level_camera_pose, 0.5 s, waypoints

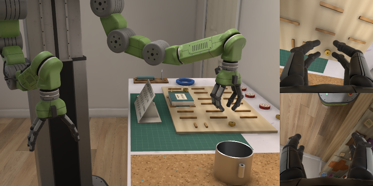R -285 460 907, 0 100 0, 88 0 47, 126, tips 18 -74 147, 18 74 147, -18 74 147, -18 -74 147. L 336 412 1107, -1 100 1, 96 0 27, 31, tips 19 24 147, 18 -23 147, -18 -24 147, -18 24 147. Base. Camera 490, 0 31 95, 100 0 0
R429615477500600500588500547126t500500500i500500500m500500500r500500500 L584603527499600501596500527031t500500500i500500500m500500500r500500500 B500500500

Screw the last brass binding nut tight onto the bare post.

L590610512500600500583500555031m500501500r500499500 B499501500
